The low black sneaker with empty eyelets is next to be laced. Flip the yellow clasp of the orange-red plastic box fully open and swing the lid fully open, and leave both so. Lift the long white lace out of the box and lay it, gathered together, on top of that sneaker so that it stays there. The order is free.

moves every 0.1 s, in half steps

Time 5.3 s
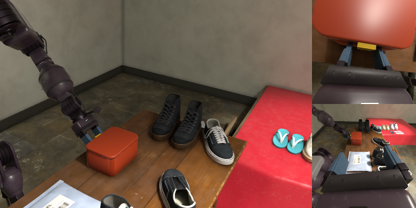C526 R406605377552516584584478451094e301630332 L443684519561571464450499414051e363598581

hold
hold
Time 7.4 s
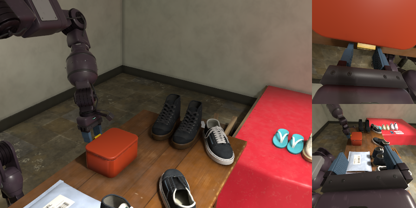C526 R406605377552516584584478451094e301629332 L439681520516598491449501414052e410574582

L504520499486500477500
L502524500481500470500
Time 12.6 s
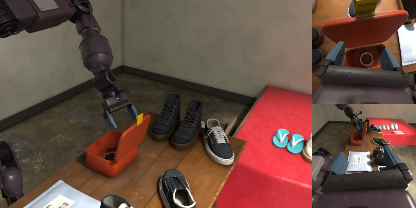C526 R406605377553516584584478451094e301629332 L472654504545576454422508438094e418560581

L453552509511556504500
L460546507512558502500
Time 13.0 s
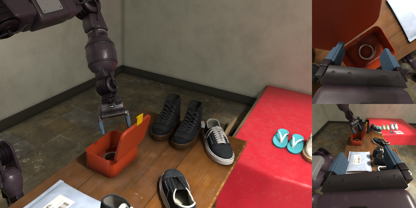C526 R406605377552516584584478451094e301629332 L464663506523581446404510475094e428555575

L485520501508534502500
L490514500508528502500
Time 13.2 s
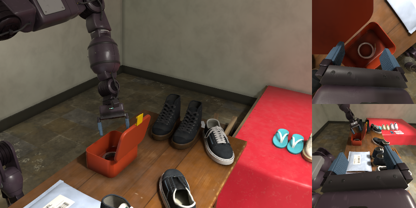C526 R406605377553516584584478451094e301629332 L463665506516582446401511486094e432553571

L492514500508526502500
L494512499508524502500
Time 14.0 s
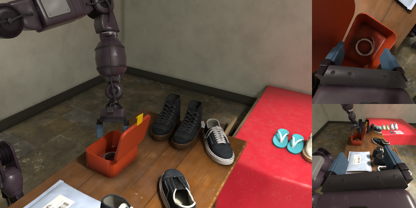C526 R406605377553516584584478451094e301630332 L461669507499589454402509519094e442551563

L498508500515524499500e520500479
L495514503520528502500e520506479
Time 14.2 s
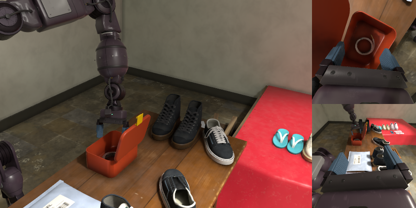C526 R406605377553516584584478451094e301630332 L460670507495591460405508529094e445551560

L502512502522530500500e518506483
L497512504522528500500
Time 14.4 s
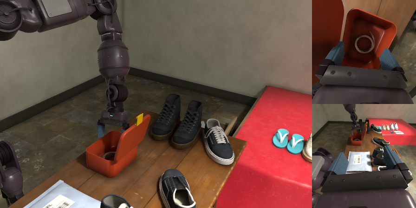C526 R406605378552516584584478451094e301629332 L460671507491594468408505540094e446551559

L500510502520524502500
L502506502514518501500
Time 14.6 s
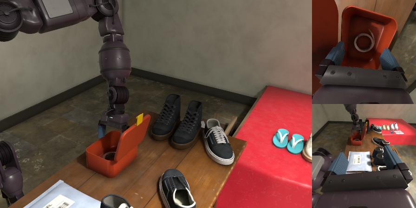C526 R406605377552516584584478451094e301630332 L460672508488596476412501547094e448552557

L502504502508510500500
L500504500506506501500
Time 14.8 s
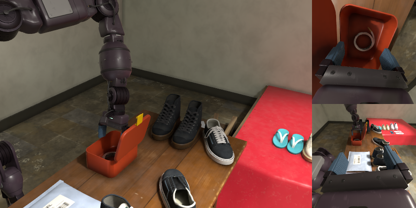C526 R406605377552516584584478451094e301630332 L461673508488597478413500550094e448553557

hold
hold
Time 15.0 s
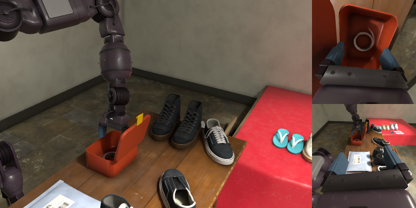C526 R406605377553516584584478451094e301630332 L461673508487597479414499551094e448553556

hold
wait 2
L498518510511498494500
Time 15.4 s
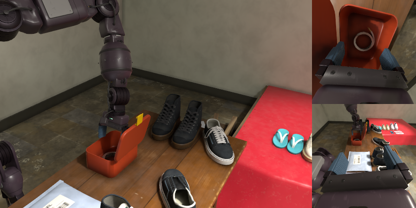C526 R406605377553516584584478451094e301630332 L461673508487597479414499551094e448553556

L499538518521498488500
L499554514516498489500
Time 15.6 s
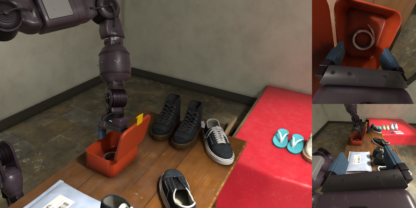C526 R406605377552516584584478451094e301630332 L460676509492599486413500550094e449556555

L500560508509498494500
L500564502
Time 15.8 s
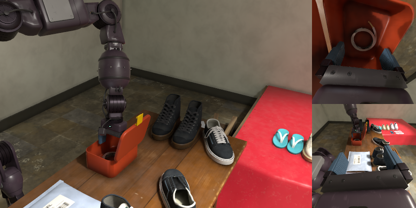C526 R406605377552516584584478451094e301630332 L460683511494599490413500549094e451561554

L500566500
L498558500
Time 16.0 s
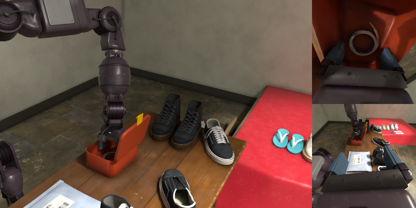C526 R406605377552516584584478451094e301630332 L461690511494599491413500549094e452567552

L498548500
L500536500
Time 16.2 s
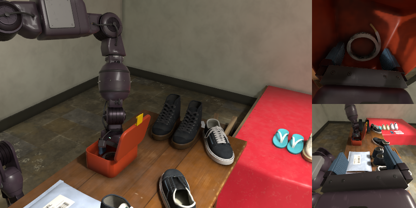C526 R406605377552516584584478451094e301630332 L460695510494599490413500549094e452571550

L500526500e505520487
L500514500
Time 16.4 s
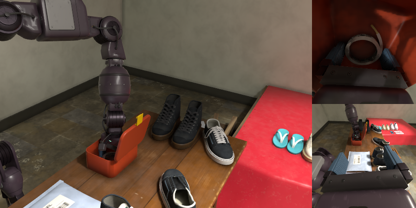C526 R406605377553516584584478451094e301629332 L460698511494599491413500550094e452573549

hold
hold
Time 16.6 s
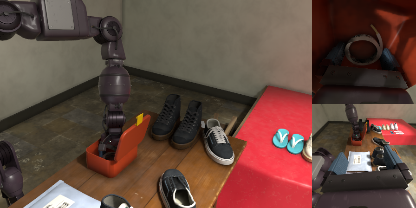C526 R406605377553516584584478451094e301629332 L460698511494599491413499549094e453573549

hold
hold
hold
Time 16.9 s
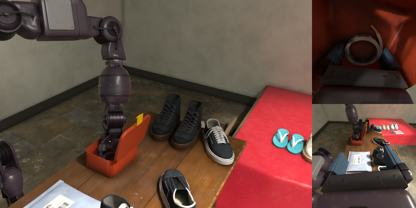C526 R406605377552516584584478451094e301629332 L460698511494599491413499550094e453573549

L500502500498500498487
L500500500498500498460
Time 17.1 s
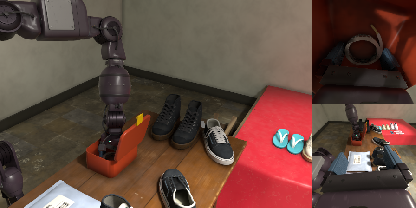C526 R406605377552516584584478451094e301629332 L460698511494599491413499550094e453573549

L500498500498500500460
L502500498498500500460
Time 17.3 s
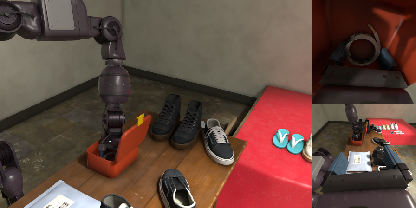C526 R406605377552516584584478451094e301629332 L460698511494599491413500550075e453573549

L502500498500500498460
L500500500500500500490
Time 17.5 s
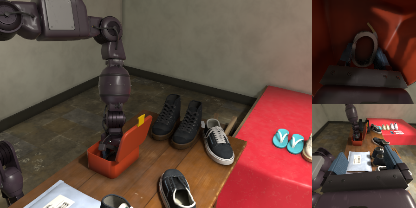C526 R406605377552516584584478451094e301629332 L461698510495599491413500549054e453573549

L500500500500500500490
L500500500500500500490
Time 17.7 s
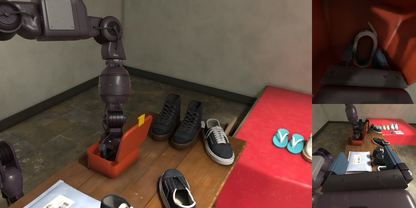C526 R406605377552516584584478451094e301629332 L461698510495599491413500549043e453573549

L500500500500500500490
L500500500498500500490
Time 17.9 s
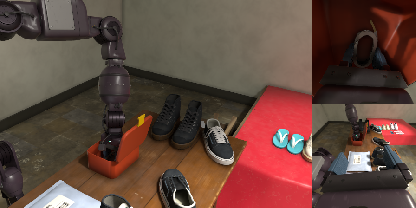C526 R406605377552516584584478451094e301629332 L460698510495599491413500549040e453573549

L500500500500500500490
L500500500500500500490
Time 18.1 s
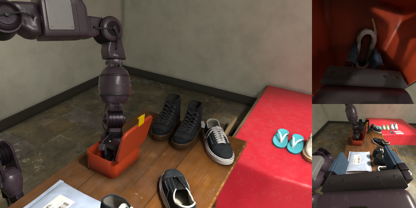C526 R406605377553516584584478451094e301629332 L460698511495599491413500549033e453573549

L500500500500500500490
L500500500500500500490
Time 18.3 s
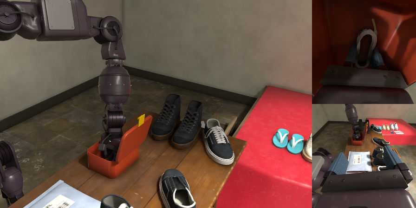C526 R406605377552516584584478451094e301629332 L461698510495599491413500549028e453573549

L500500500500500500490
L500500500500500500490
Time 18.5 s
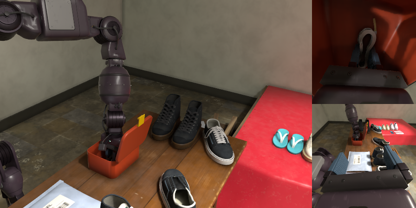C526 R406605377552516584584478451094e301629332 L461698510495599491413500549023e453573549

L500500500500500500490
L500500500500500500490
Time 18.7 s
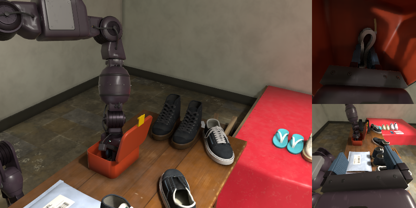C526 R406605377552516584584478451094e301629332 L461698510495599491413500549013e453573549

L500500500500500500494
L500500500500500500494
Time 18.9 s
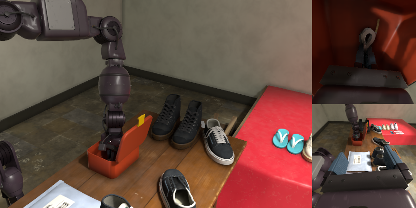C526 R406605377552516584584478451094e301629332 L461698510495599491413500549006e453573549

hold
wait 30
L500496500
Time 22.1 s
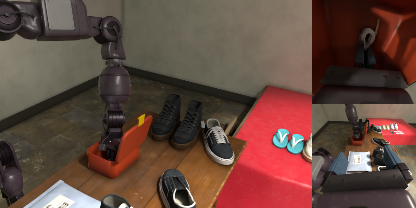C526 R406605377552516584584478451094e301629332 L460698510495599491413500549006e453573549

L500472500
L500442500
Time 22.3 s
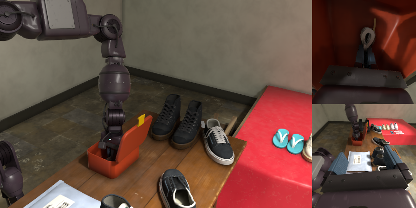C526 R406605377552516584584478451094e301629332 L461694510495599491413500549006e452571550

L500420500
L500412502
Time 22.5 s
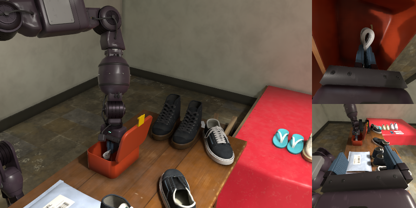C526 R406605377553516584584478451094e301629332 L460685510495599491413500549006e451565553

L500410500
L500410500
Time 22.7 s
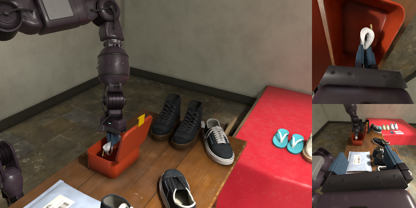C526 R406605377553515584584478451094e301629332 L460675510495599491413500549006e449557556

L502410502
L509406504496496499500
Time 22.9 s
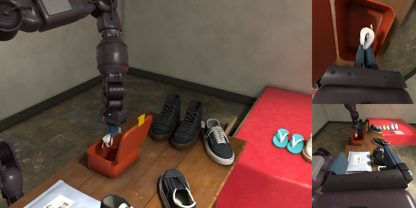C526 R406605377552515584584478451094e301629332 L461665511495599490413501549006e447549558

L515400505492490498500
L524396505486484497500
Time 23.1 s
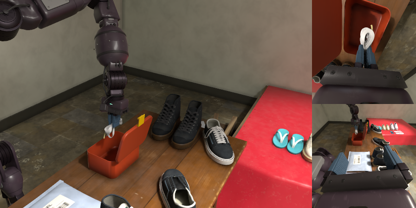C526 R406605377552515584584478451094e301629332 L463655511497599487411503544006e442541561

L532396502485482495500
L536398501483480495500
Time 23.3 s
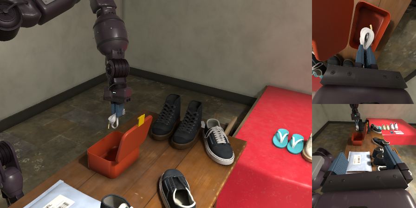C526 R406605377553515584584478451094e301629332 L466644511500598481408507538006e437532563

L541398498480478496500e443446522
L548400493476478495500
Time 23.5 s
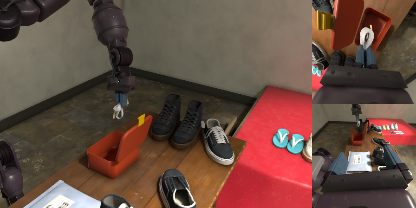C526 R406605377552515584584478451094e301630332 L471633511503596473405511529006e431526566

L556408484474478495500
L561416479472476497490
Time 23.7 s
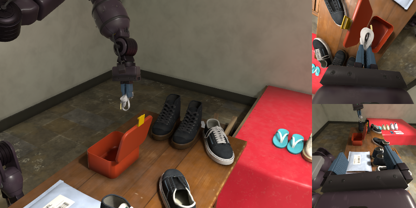C526 R406605377553515584584478451094e301630332 L477623509508593465403515520006e426523567

L567430470470476496500
L572446463470478498500
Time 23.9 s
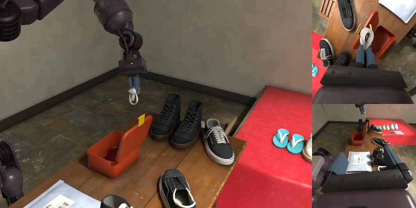C526 R406605377552516584584478451094e301630332 L484616506512589456402518509005e424522568

L576466454469478500500
L579484448471476501500
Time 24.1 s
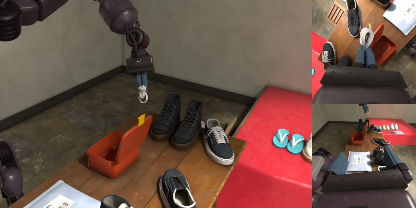C526 R406605377553516584584478451094e301630332 L492613500515584447402518499005e427525568

L581506440473476503500
L578526434475478505500
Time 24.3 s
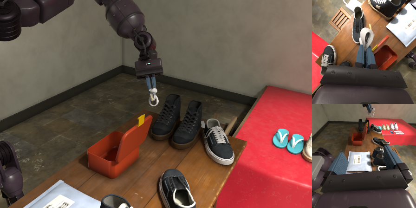C526 R406605377553516584584478451094e301630332 L501614494519578441402516489005e433529565

L573546431480480508500
L564558433486480509500
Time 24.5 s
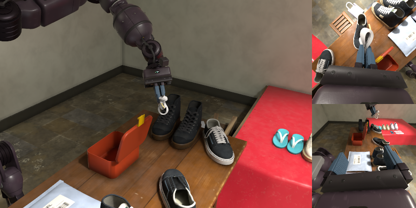C526 R406605377552516584584478451094e301630332 L508620487520575437402511482005e441535561

L555568435491480513500e572554443
L549576438495480513500
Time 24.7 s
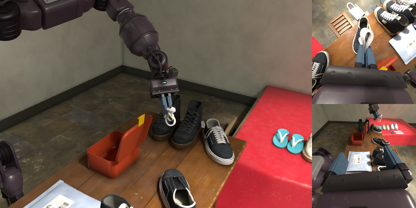C526 R406605377553516584584478451094e301629332 L514627480521574436403506475005e448540555

L541582437501482515500
L532594441504482519500
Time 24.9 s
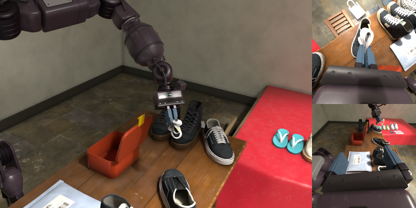C526 R406605377552516584584478451094e301629332 L518635473521576438405501469005e455546548

L526594442510480520500
L519596447514480521500
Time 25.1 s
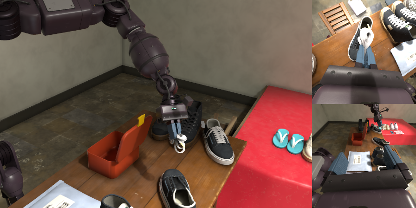C526 R406605377552516584584478451094e301629332 L521645467519580443408495462005e461552540

L512594447519478520500
L507592454521480520500e546524391
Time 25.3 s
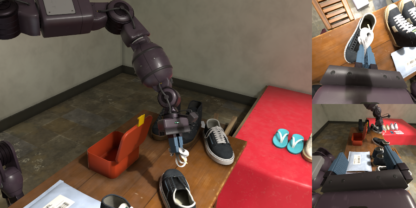C526 R406605377552516584584478451094e301629332 L522655462517585450412491454005e466556530

L503570464519484516500e534514409
L500544478514488511500e520510437
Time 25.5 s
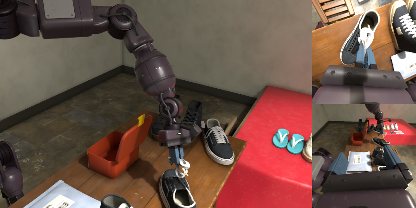C526 R406605377552516584584478451094e301629332 L522661459515589456415490449005e469558519

L498528489509492506500
L499514494506496503500
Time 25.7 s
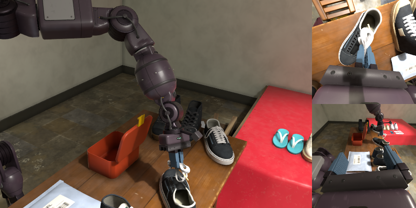C526 R406605377553516584584478451094e301629332 L522664458515590459416490447005e471559515

L498510498
hold
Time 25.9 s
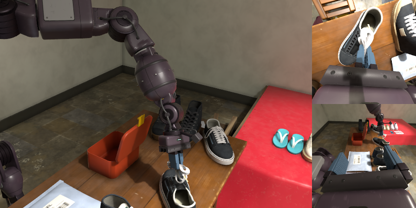C526 R406605377553516584584478451094e301629332 L522665458515590460416489446005e471559514

hold
hold
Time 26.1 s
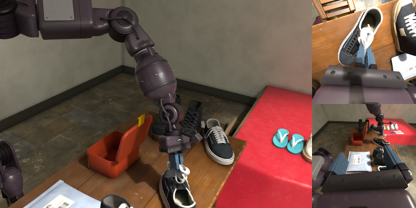C526 R406605377553516584584478451094e301629332 L522664458515590460416490446005e471559514

hold
hold
L504518511500500502500
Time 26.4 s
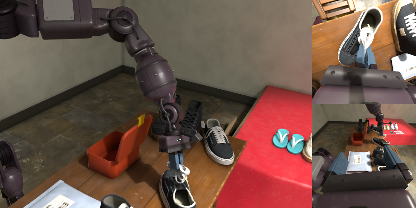C526 R406605377553516584584478451094e301629332 L522665458515590460416490446005e471559514

L508536520
L508548522499502504500
